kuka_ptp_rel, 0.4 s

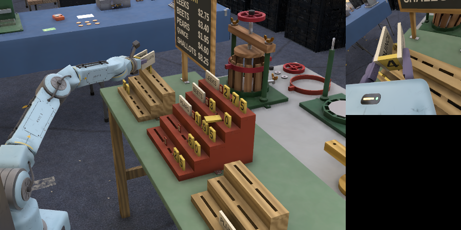R joints -6 70 -52 47 -34 -9 -94, 921 -201 199, 91 -37 -17, -38 -93 0, 48. Torso joints 434. Base. Camera -798 -641 893, 86 16 -48, 17 -99 -3

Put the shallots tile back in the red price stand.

PTP_REL {A1 -0.81, A2 1.38, A3 -2.58, A4 0.69, A5 2.88, A6 -1.25, A7 0.45}
GRIP(8.3)
